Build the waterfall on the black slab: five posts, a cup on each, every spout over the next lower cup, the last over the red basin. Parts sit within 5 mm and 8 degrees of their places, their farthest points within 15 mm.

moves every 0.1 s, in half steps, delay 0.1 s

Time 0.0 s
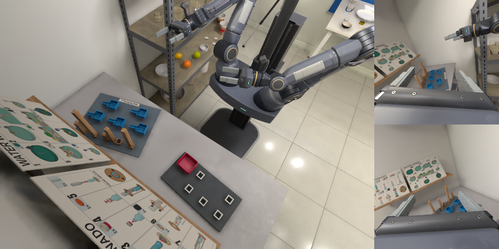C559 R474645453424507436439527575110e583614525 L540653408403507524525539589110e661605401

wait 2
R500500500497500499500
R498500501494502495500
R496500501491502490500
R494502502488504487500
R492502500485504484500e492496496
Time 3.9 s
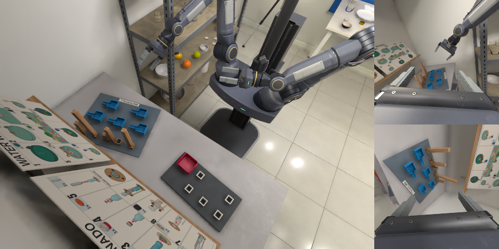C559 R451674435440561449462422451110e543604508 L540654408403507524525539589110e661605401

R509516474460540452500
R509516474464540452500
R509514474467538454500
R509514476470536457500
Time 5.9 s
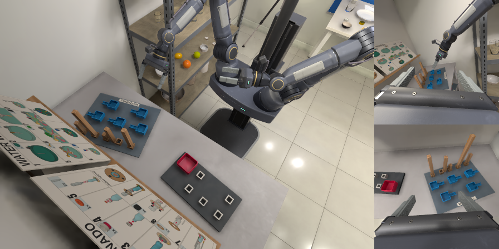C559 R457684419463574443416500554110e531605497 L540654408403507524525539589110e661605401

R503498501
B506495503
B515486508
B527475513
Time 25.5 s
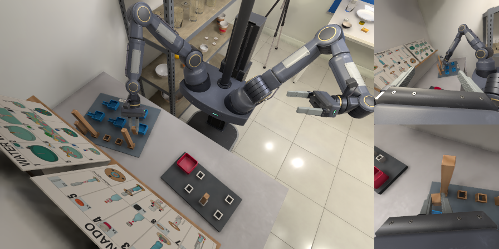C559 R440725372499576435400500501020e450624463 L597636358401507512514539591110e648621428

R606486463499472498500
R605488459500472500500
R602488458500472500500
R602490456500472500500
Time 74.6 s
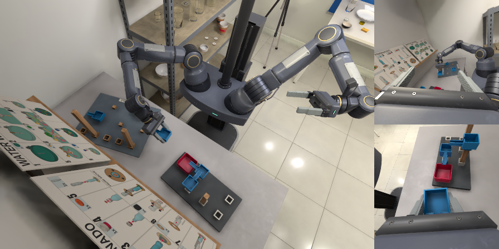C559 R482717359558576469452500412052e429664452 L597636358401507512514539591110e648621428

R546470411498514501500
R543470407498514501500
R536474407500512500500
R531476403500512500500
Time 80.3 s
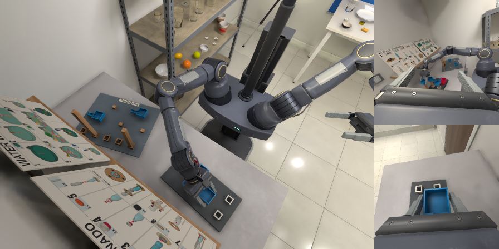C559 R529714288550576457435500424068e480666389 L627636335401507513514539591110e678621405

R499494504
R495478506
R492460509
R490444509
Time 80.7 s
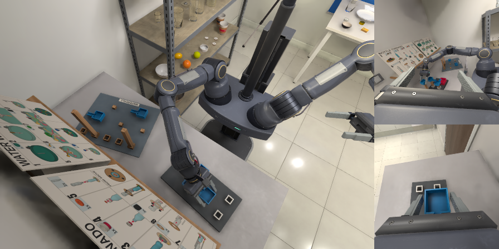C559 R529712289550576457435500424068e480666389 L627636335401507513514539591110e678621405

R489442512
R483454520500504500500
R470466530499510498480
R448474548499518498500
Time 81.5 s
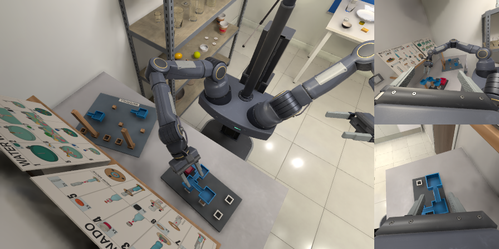C559 R512697304541575448422500438052e471653408 L627636335401507513514539591110e678621405

R415486577500530500500
R415490577500532500500
R414490575500532500500
R412492575500532500500
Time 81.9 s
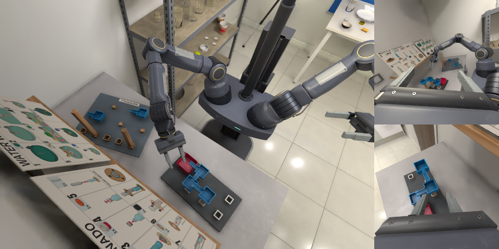C559 R493695320528575440409500458048e467643430 L627636335401507513514539591110e678621405

R414492575500532500500
R412494575500534500500
R410496576500534500500
R410500574500532500500
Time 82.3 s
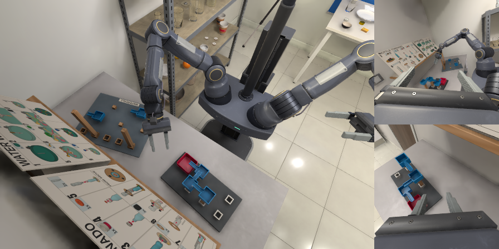C559 R475693335513575435402500481048e469636449 L627636335401507513514539591110e678621405

R408502575500532500500
R412504573500530500500e529478554
R413506571500530500500
R409510572500530500500
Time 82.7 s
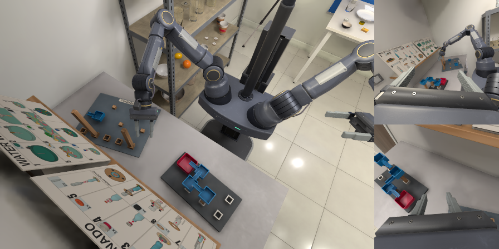C559 R456694351498575434400500504048e474632462 L627636336401507513514539591110e678621405

R411516570500528500500
R413522565500526500500
R424526553500522500500
R445528534501516502500
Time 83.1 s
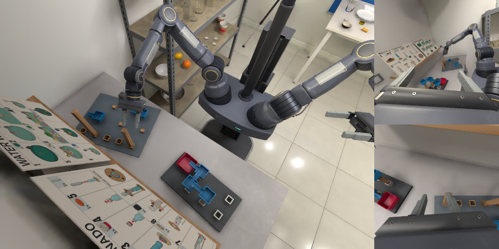C559 R437698364485575435403500523048e477631470 L627636336401507513514539591110e678621405

R469524514
R487514504
hold
hold
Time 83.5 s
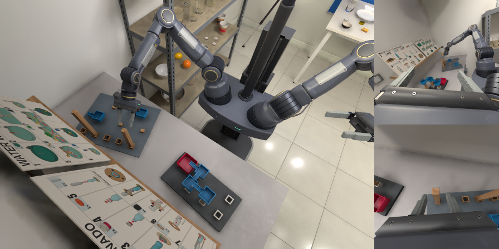C559 R431702367481575436404500528048e476634471 L627636336401507513514539591110e678621405

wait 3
R502498499
hold
R502500499
R502500499
hold
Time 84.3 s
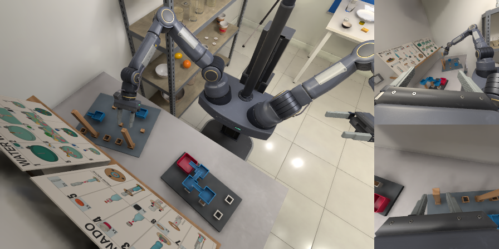C559 R431702367481575436404500528048e476633471 L627636336401507513514539591110e678621405

R500500500
R498512492
R497526482
R495538476499502498500
R494542475
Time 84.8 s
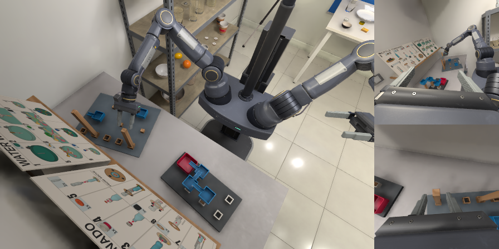C559 R431705365481575436404499528048e474635469 L627636336401507513514539591110e678621405

R495536476
R497528482
R499516490
hold
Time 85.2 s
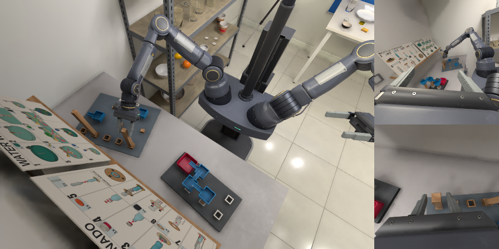C559 R430713360481575436404501529048e470639464 L627636336401507513514539591110e678621405

hold
R501498502500500500460
R501498502500500500460
R501498502500500500460
R501498502500500500460
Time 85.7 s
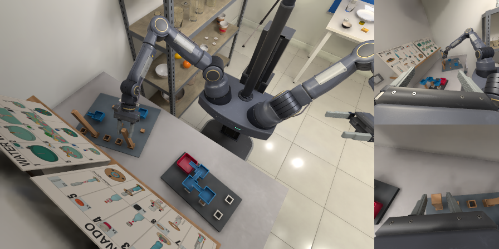C559 R429714360481575436404501529046e469640463 L627636336401507513514539591110e678621405

R500498500500500500468
hold
R503496501
R503480501
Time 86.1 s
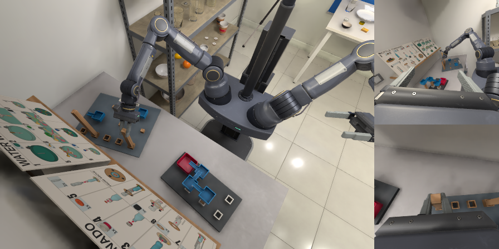C559 R429714360481575436404501529021e469640463 L627636336401507513514539591110e678621405

R503464501
R505460496
R512466490
R531472472
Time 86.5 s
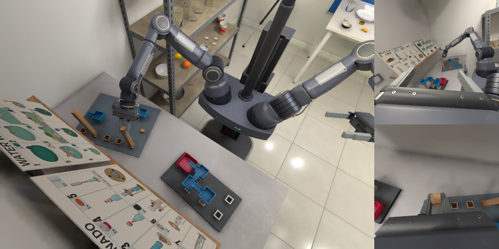C559 R430708360481575436404501529021e471637464 L627636336401507513514539591110e678621405

R550478453
R567482433
R577484424e522460430
R578486419
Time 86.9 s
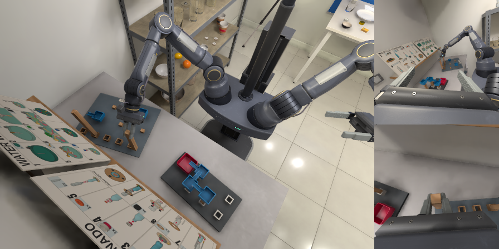C559 R439703350481575436404501529021e473632457 L627636336401507513514539591110e678621405

R578488419
R580490419498496501500
R580490421498490501500
R583490418500480500500
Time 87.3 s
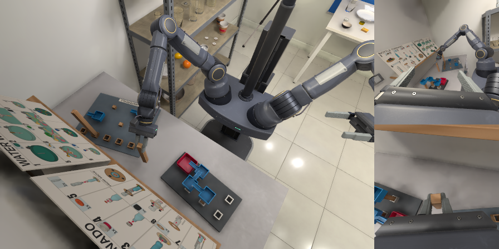C559 R455701333482575436404500528021e478626441 L627636335401507513514539591110e678621405

R581492418500472500500
R585492417500468500500
R585492422500466500500
R585492422500464500500
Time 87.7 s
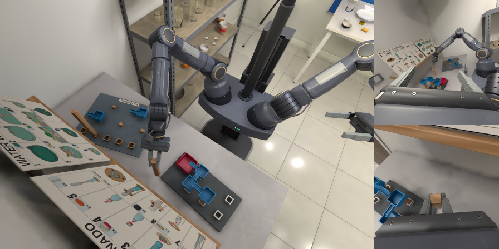C559 R473700315493575434401500510021e476631428 L627636335401507513514539591110e678621405

R587492421498464501500
R587492423498464501500
R588494427498464501500
R591494428499462498500
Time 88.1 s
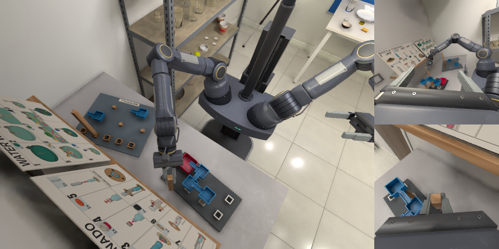C559 R491699298511575435401500484021e475641413 L627636335401507512514539591110e678621405

R591496428499462498500
R591496430500464500500
R595498435498464501500
R599498440498464501500
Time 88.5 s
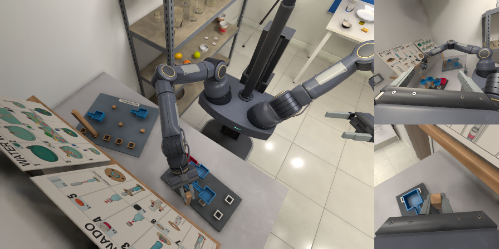C559 R510698282528575440409501458021e480653395 L627636335401507512514539591110e678621406

R598500445498466501500
R598502457500470500500
R592506474500474500500
R576510495497478499500
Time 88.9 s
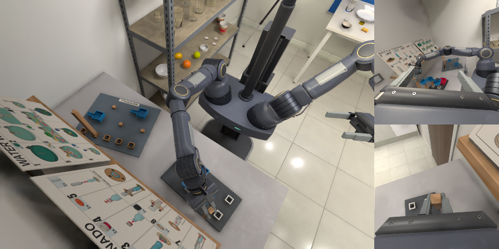C559 R531699270542575449423500436021e496662378 L627636335401507512514539591110e678621406

R562512512497482499500
R539512526500486500500
R524514530500488500500
R508508520e487496506
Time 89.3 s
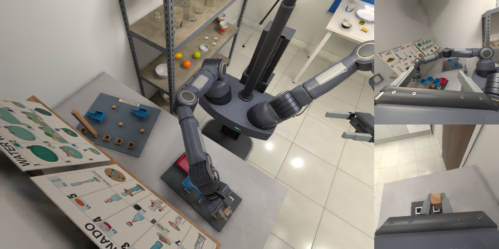C559 R545702271549575455432500426021e501665374 L627636335401507513514539591110e678621406

hold
hold
hold
hold
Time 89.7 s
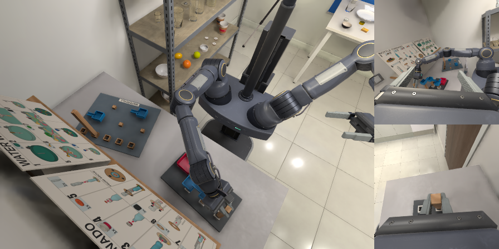C559 R546703274550575456434500424021e499664376 L627636335401507513514539591110e678621406

hold
R497498505
hold
hold
hold
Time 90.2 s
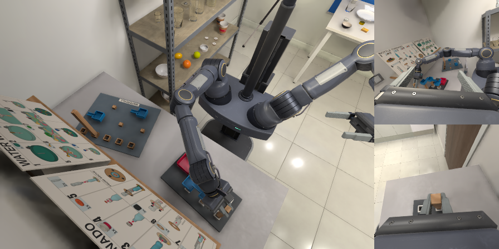C559 R546703274550575456434500425021e499664376 L627636335401507513514539591110e678621406

R499508504
R499516504500498500500
R499522503
R499520503
R499524503
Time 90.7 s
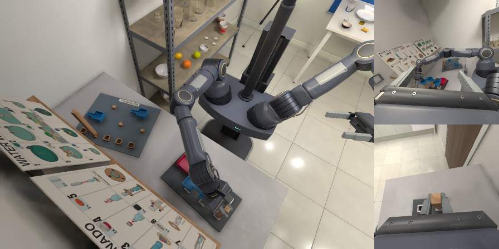C559 R546706274551575457435500424021e498666376 L627636335401507513514539591110e678621406

R499530504
R499538503
R501540502
R501530502
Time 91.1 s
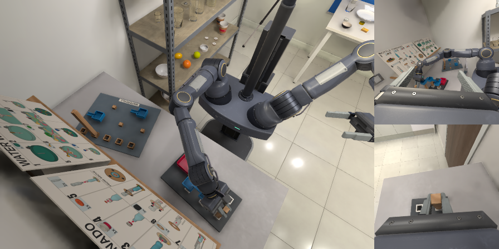C559 R546710274551574456435500424021e497668376 L627636335401507513514539591110e678621405

hold
hold
hold
R499512503
R499502503503500503517
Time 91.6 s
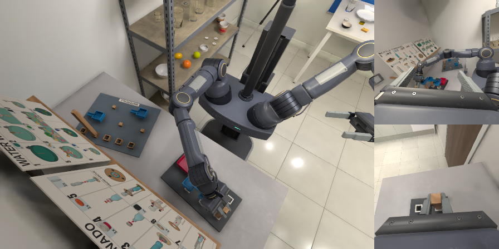C559 R546711274551574456435500424021e497669376 L627636336401507513514539591110e678621405

hold
hold
R499500504
hold
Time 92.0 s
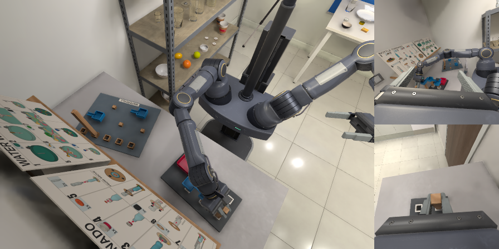C559 R546712274551575457435500424024e497669375 L627636335401507513514539591110e678621405

hold
R499494504
R491480511
R483464518
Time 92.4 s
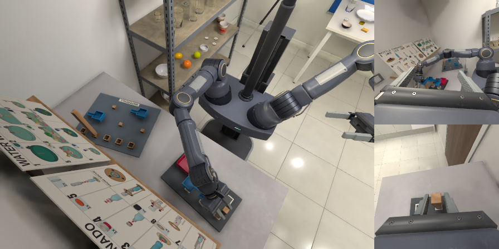C559 R546711274550575457435500424038e497668376 L627636335401507513514539591110e678621406

R474450523
R471448528
R470456532503498501500
R468474539503498503539
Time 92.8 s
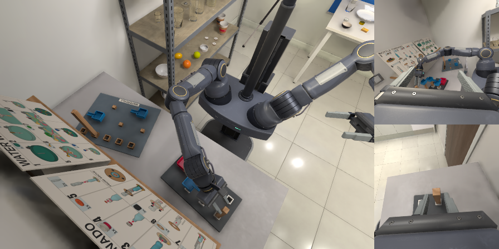C559 R540702279550575457435500424038e493663380 L627636335401507513514539591110e678621406

R455484558504496505500
R443492578506494506500
R432498590509492508500
R431504595507492510500e447474571
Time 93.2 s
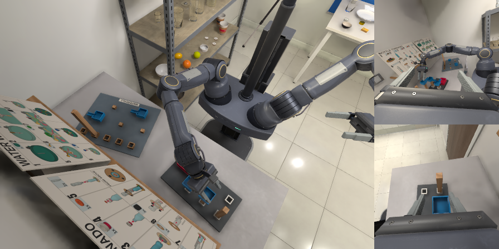C559 R530699292548579461437500422067e484658389 L627636335401507513514539591110e678621405

R431508597507492508500e448476577
R431510597507492508500
R430512593506492506500
R431512595506492506500
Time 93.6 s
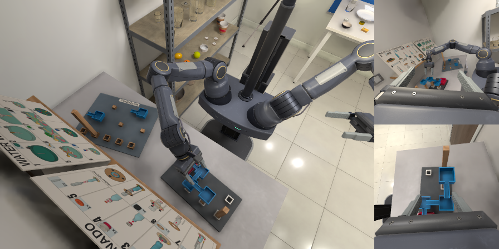C559 R516701311545583467442499419077e473654405 L627636335401507513514539591110e678621405

R431514595506490506500
R432516592504490505500
R432516592504492505500
R432516592504492505500
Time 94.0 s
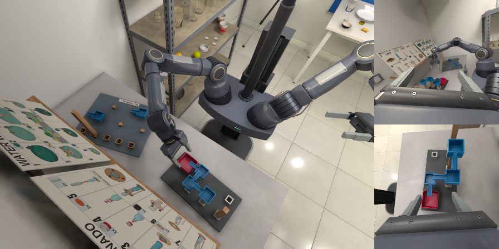C559 R501704330543586473447500415077e465652422 L627636335401507513514539591110e678621405

R433518594503490503500
R432520592503490501500
R432520592503492501500
R432522592503492503500
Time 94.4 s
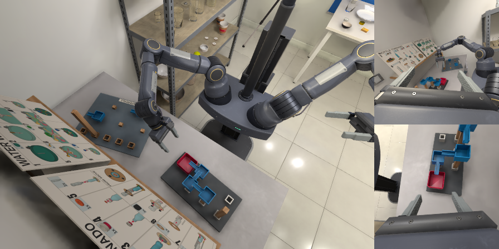C559 R487708350543587477452500412077e461653439 L627636335401507513514539591110e678621405

R435524589501490502500
R434526592500490500500
R434526592500492500500
R434526590500492500500
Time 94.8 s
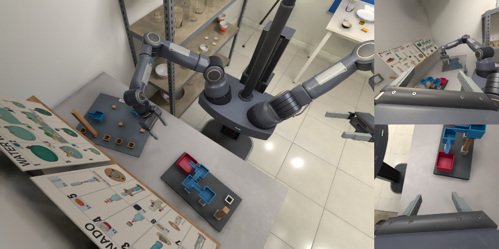C559 R472713368543588480458500409077e460655455 L627636335401507513514539591110e678621405

R435528589499492498500
R437530587499492498500
R437532588501492496500
R439532586501492496500
